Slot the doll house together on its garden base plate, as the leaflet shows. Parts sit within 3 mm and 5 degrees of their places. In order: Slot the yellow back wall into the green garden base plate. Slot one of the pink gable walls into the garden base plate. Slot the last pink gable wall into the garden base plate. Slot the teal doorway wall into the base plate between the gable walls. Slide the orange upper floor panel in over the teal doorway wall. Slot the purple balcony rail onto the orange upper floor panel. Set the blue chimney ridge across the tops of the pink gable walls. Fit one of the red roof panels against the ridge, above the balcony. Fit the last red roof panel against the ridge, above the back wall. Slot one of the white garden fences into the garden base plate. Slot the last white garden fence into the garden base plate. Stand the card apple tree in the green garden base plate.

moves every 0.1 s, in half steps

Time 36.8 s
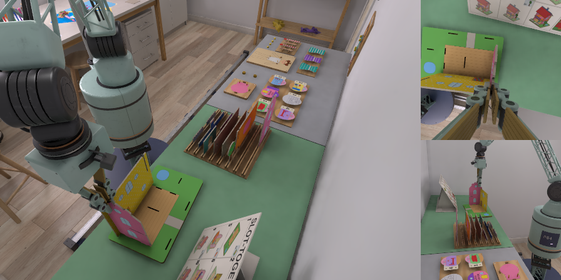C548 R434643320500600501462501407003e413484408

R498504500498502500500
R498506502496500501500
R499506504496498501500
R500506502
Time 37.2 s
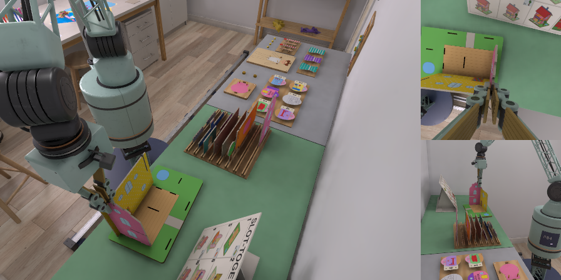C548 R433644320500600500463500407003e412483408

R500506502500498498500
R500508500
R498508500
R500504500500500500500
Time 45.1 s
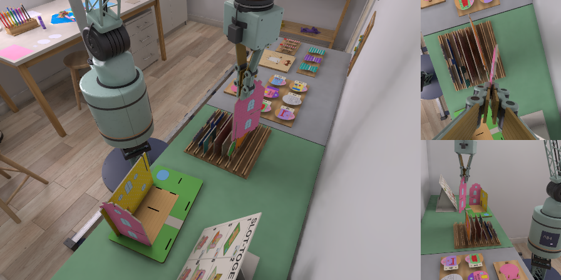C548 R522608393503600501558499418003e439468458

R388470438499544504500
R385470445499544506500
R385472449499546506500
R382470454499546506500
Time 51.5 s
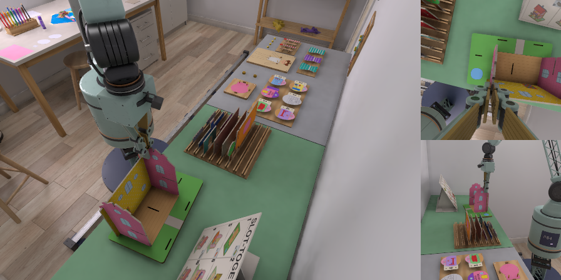C548 R451644365501600500463500407003e419470435

R500510500
R500506500
hold
hold
R500500500
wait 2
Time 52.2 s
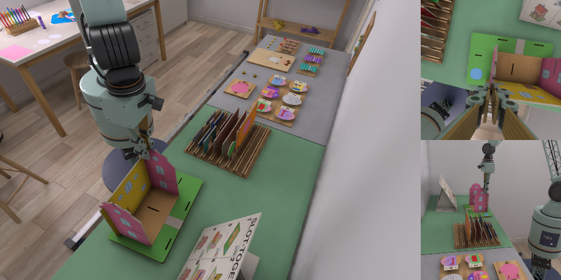C548 R451645365501600500463500407003e419470435

hold
R500500500500500500510
R500500500500500500508
hold
hold
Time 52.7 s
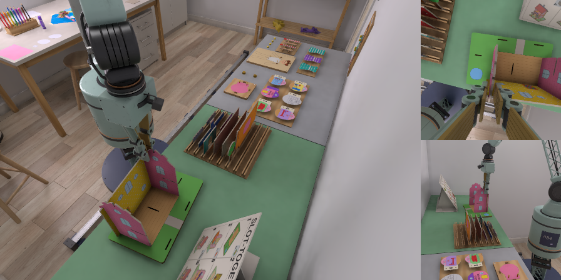C548 R451645365501600500463500407014e419470435

R500492500
R500474500
R500454500
R500438502
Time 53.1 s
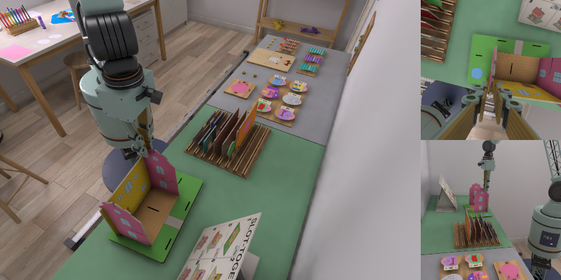C548 R451638365501600499463500407014e417469438

R505436507500494500500
R515446518502484500500
R528462534502472502500
R543480549500458502500
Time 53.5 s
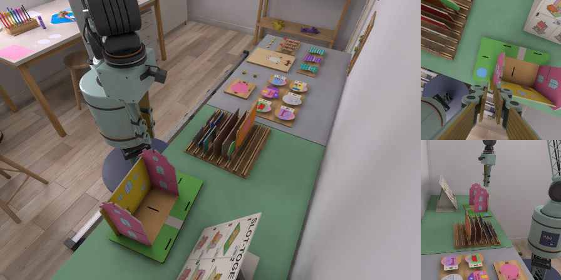C548 R455628369500600499477500403014e415465448

R556496563500446500500
R566516574502438500500
R575532578502434500500
R579546582502436500500
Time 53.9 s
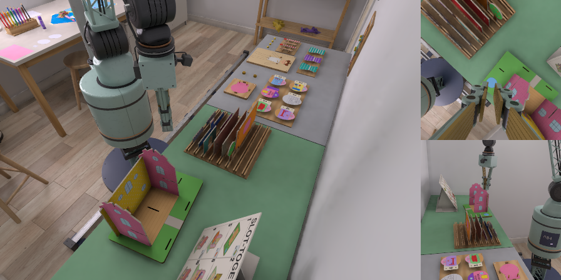C548 R469632385499600499521499402014e420464454

R581556577504438497500
R580562575504440497500
R580566573504440497500
R580566573503440495500
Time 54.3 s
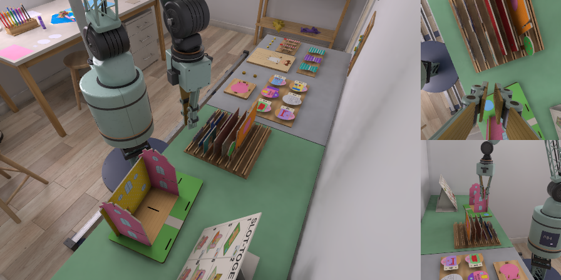C548 R485645400498600498561500420014e433467453

R577566568505440495500
R572562563505442495500
R560558550503452495500
R538552534503470495500
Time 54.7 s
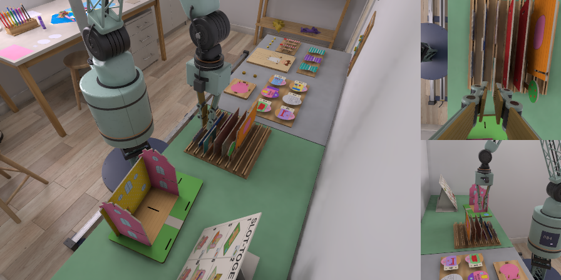C548 R499657412498600499586501448014e448472452

R519542517503486495500
R509528506503494495500
R505514503
R502506502
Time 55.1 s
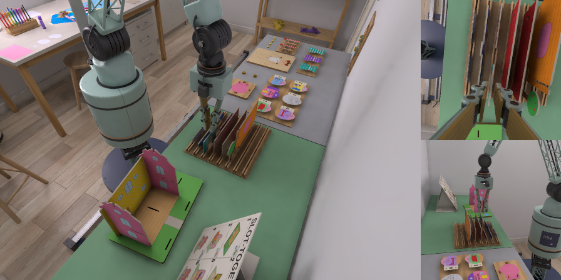C548 R501662414500600500588500452014e453475449

hold
R500502500500500500500
hold
hold
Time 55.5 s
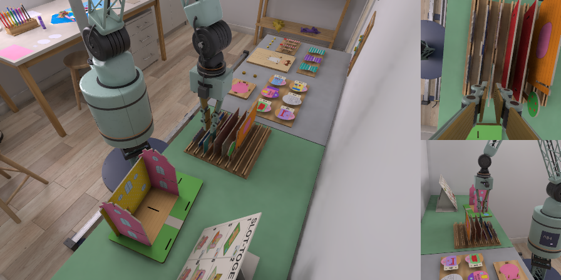C548 R501663414500600500588500452014e454476449

hold
R500524500
R500548500
R502560500
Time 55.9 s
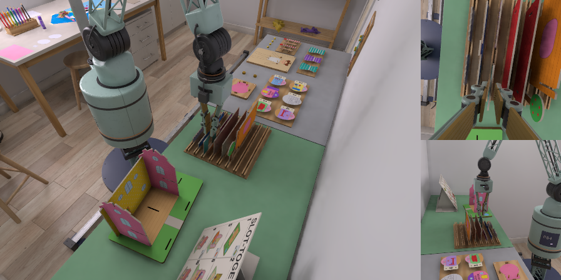C548 R501669413500600500588500452014e457478446

R500550502
R500530502
R500512500
hold
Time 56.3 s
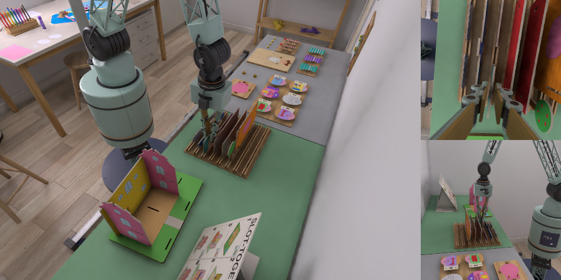C548 R501674414500600500588500452014e463482443

R500498500500500498486
R500500500
hold
hold
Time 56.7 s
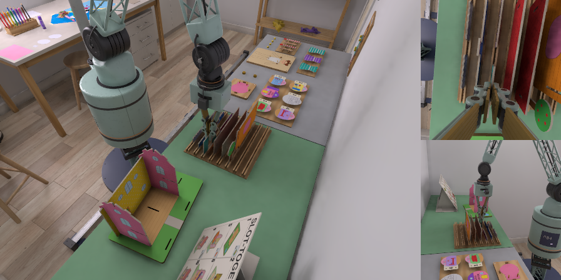C548 R501674414501600500588500452004e462482443

hold
hold
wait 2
R500480500
R500460500
